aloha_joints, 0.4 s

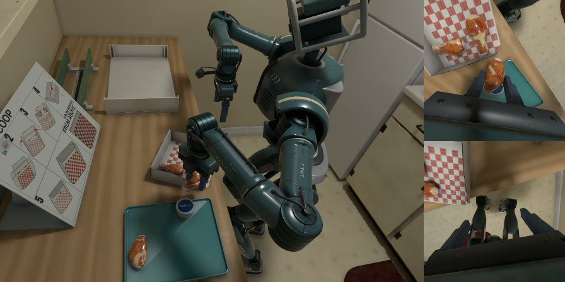R joints 101 8 -83 115 -76 93 -91, 278 39 131, -1 -1 -100, 33 -94 1, 110. L joints 98 91 -89 134 96 -97 -78, 292 353 87, 0 1 -100, -86 51 1, 41. Torso joints 342. Base. Camera 225 865 737, 6 -73 -68, -98 -18 12
[1.703, 1.596, -1.548, 2.343, 1.669, -1.697, -1.353, 0.37, 1.765, 0.132, -1.451, 1.999, -1.324, 1.628, -1.596, 1.00, 0.342, 0.000, 0.000, 0.000]

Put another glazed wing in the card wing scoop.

[1.752, 1.175, -1.629, 2.259, 1.685, -1.618, -1.580, 0.35, 1.768, 0.133, -1.448, 1.996, -1.320, 1.630, -1.598, 1.00, 0.340, 0.000, 0.000, 0.000]
